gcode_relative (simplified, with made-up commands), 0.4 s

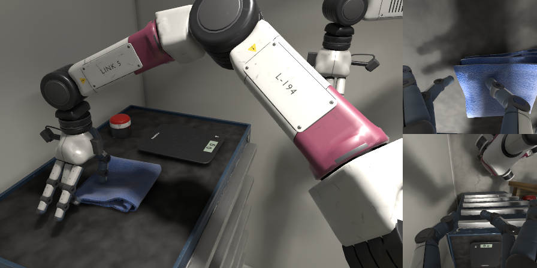R 489 -50 1113, 0 0 -100, -73 68 0, 40, tips 0 -30 145, 23 102 129, 0 28 146, -23 102 129. L 555 530 997, -2 2 -100, 66 -75 -2, 61, tips 0 40 145, 23 -103 129, 0 -39 147, -23 -103 129. Camera -31 522 1425, 80 -36 -48, -41 -91 0

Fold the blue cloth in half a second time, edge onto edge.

T1 G91 G1 X0.0 Y0.0 Z0.0 A0.0 B0.0 C0.0 S40.4
T2 G91 G1 X8.3 Y-1.9 Z0.4 A0.0 B0.0 C0.0 S61.5
